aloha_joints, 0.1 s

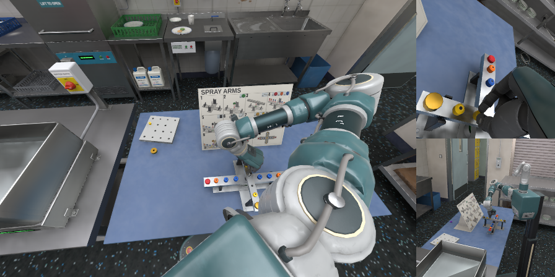R joints 88 79 -119 139 -103 107 19, 221 -324 120, -2 -2 -100, -70 -71 2, 0, tips 13 39 124, 17 55 125, 7 44 72, -10 40 63, -21 39 57. Torso joints 799. Base. Head -35 54. Camera 110 -43 650, 48 -33 -81, -57 -82 0
[1.542, 1.380, -2.083, 2.427, -1.789, 1.868, 0.324, 0.00, 0.013, 0.039, 0.124, 0.017, 0.055, 0.125, 0.007, 0.044, 0.072, -0.010, 0.040, 0.063, -0.021, 0.039, 0.057, 0.799, 0.000, 0.000, 0.000, -0.607, 0.949]

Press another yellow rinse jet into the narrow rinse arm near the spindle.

[1.533, 1.379, -2.090, 2.420, -1.799, 1.858, 0.321, 0.00, 0.016, 0.046, 0.122, 0.018, 0.048, 0.122, 0.007, 0.044, 0.070, -0.010, 0.040, 0.062, -0.021, 0.039, 0.056, 0.798, 0.000, 0.000, 0.000, -0.606, 0.949]
